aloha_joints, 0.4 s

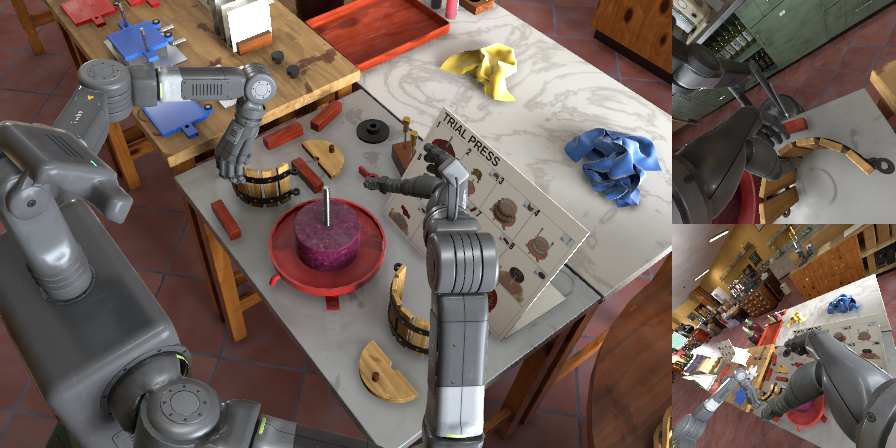R joints 69 49 -22 109 -85 72 -98, 448 -140 534, -8 95 -31, 99 4 -13, 96, tips 15 -12 123, 21 106 124, 4 106 125, -13 107 122, -28 104 102. L joints 84 51 -96 73 103 -103 -146, 443 376 122, 16 5 -99, 97 18 16, 30, tips 15 -24 125, 21 -69 125, 4 -70 126, -13 -70 122, -27 -71 110. Torso joints 339. Base. Camera -13 -579 1185, 39 50 -78, 79 -62 0
[1.471, 0.888, -1.668, 1.278, 1.798, -1.789, -2.555, 0.31, 0.015, -0.024, 0.125, 0.021, -0.069, 0.125, 0.004, -0.070, 0.126, -0.013, -0.070, 0.122, -0.027, -0.071, 0.110, 1.201, 0.849, -0.378, 1.900, -1.487, 1.255, -1.702, 1.00, 0.015, -0.012, 0.123, 0.021, 0.106, 0.124, 0.004, 0.106, 0.125, -0.013, 0.107, 0.122, -0.028, 0.104, 0.102, 0.339, 0.000, 0.000, 0.000]

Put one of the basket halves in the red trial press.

[1.468, 0.909, -1.674, 1.350, 1.748, -1.730, -2.458, 0.31, 0.015, -0.025, 0.125, 0.021, -0.069, 0.125, 0.004, -0.070, 0.125, -0.013, -0.070, 0.122, -0.027, -0.071, 0.110, 1.201, 0.849, -0.378, 1.901, -1.487, 1.255, -1.702, 1.00, 0.015, -0.012, 0.123, 0.021, 0.106, 0.124, 0.004, 0.106, 0.125, -0.013, 0.107, 0.122, -0.028, 0.104, 0.102, 0.339, 0.000, 0.000, 0.000]
